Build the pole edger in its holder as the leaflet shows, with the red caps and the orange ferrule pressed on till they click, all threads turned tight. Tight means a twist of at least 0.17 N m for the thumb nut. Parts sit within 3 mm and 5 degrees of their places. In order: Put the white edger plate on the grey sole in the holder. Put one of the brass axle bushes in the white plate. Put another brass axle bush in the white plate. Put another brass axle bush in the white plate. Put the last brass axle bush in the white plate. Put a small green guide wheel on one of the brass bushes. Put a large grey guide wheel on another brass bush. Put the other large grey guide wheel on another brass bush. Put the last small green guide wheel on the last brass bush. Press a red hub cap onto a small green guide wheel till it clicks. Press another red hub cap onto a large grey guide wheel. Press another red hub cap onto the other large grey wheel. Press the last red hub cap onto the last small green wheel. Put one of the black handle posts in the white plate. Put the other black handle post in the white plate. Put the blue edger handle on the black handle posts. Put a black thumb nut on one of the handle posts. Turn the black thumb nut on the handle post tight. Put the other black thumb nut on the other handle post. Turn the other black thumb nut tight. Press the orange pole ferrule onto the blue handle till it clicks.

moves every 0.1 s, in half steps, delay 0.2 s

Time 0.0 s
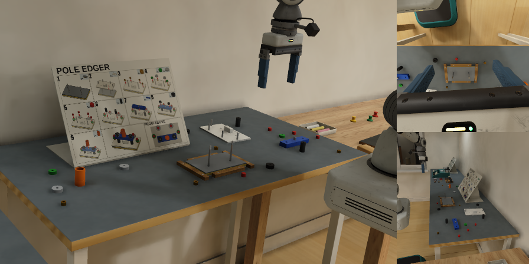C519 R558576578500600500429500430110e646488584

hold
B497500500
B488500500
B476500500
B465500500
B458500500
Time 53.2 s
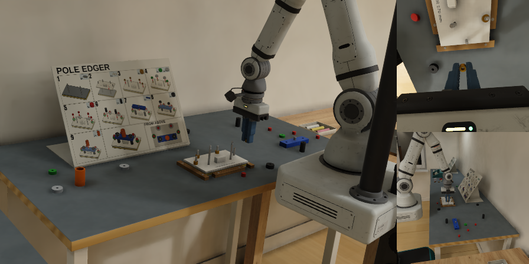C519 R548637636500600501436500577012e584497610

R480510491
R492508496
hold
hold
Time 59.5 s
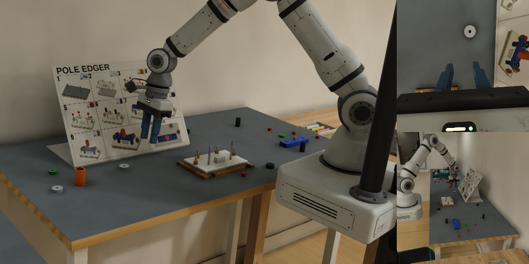C519 R473632606489599490436500577036e550514598

R396506460495500507500
R395506459495500507500
R396506460496500508500
R396506460496500508500
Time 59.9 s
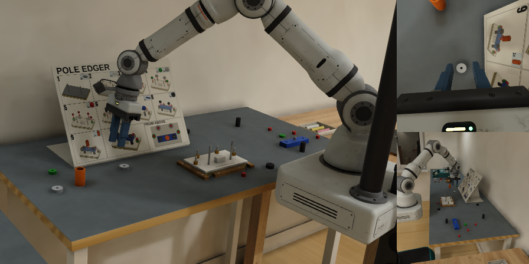C519 R451633598485598487436500577036e539525595

R396506460495500507500
R396508460495500507500
R400512462495500507500
R415522468495500507500
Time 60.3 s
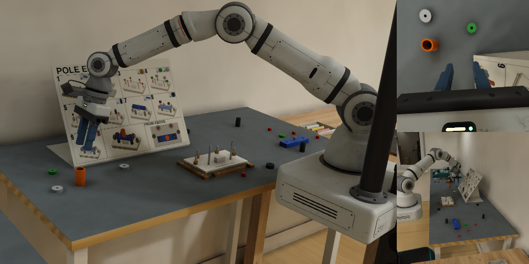C519 R429634590481597484436500577036e528541592

R437536476497500505500
R460544486
R482538494
R494526499
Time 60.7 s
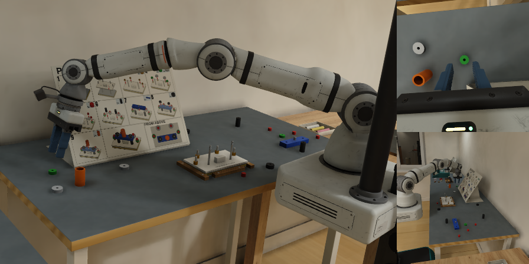C519 R413640583478596482436500577036e518565590

hold
hold
hold
R500514500
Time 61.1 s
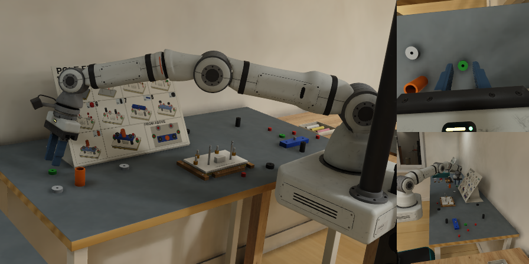C519 R412644583478596482436500577036e517574589

R499526498498502501500
R500532497
R500524500
R501516502
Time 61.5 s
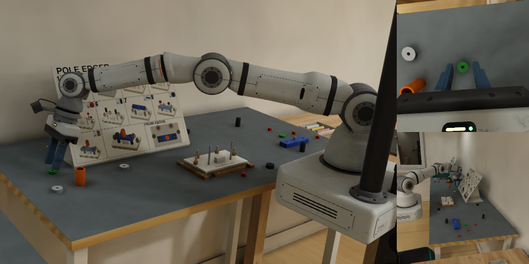C519 R412648583477596481437500577036e516575589

R500510500
R500504500
hold
hold
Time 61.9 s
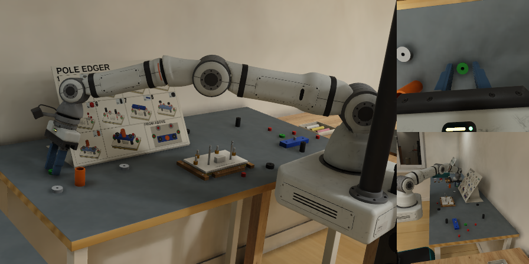C519 R412651583477595481437500577036e516577589

R500500500500500500464
hold
hold
hold
hold
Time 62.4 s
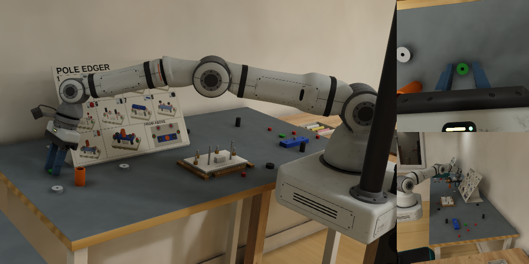C519 R412651583477595481437500577030e516577589

hold
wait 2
R500486500
R503470500
R510448502
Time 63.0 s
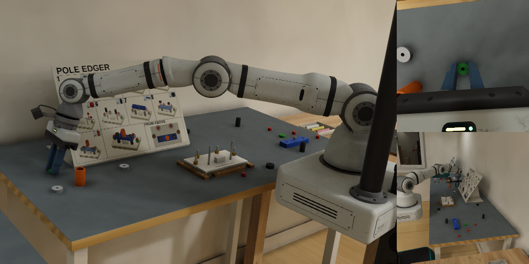C519 R412651583477595481437500577020e516577589

R521436506
R544444510
R571462518
R593478523
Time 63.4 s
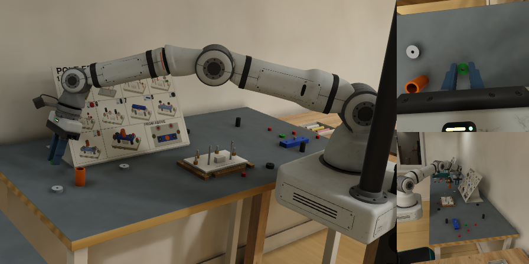C519 R414642583477595481437500577020e518567590

R604490527
R609498527
R609498527
R608496526
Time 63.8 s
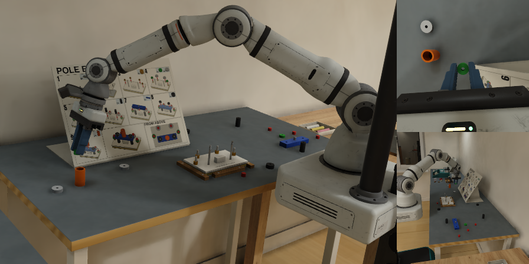C519 R431637588476595481437499577020e528541592

R609498527
R609498527
R608498526
R608496526
